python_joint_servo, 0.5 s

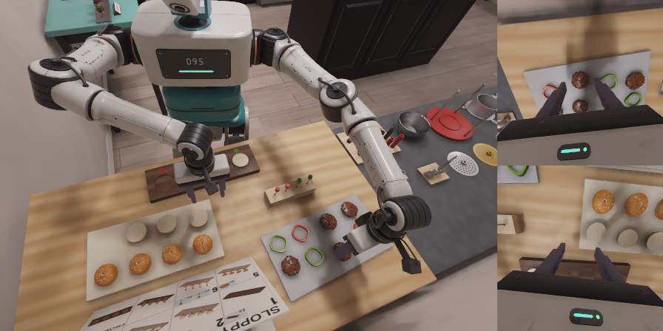R joints 108 6 -107 82 -69 78 -120, 456 23 82, -1 1 -100, 20 -98 -1, 74. L joints 98 27 -121 23 -63 87 -166, 629 417 67, 0 0 -100, 34 -94 0, 70. Torso joints 338. Base. Camera 774 89 736, -54 8 -84, 7 100 5
right.servo_j([1.892, 0.099, -1.869, 1.434, -1.202, 1.362, -2.092])
right.gripper.move(0.074)
left.servo_j([1.718, 0.468, -2.104, 0.408, -1.092, 1.512, -2.906])
left.gripper.move(0.070)
torso.move(0.338)
base.move(0.000, 0.000, 0.000)

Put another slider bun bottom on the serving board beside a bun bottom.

right.servo_j([1.839, 0.135, -1.888, 1.297, -1.232, 1.381, -2.252])
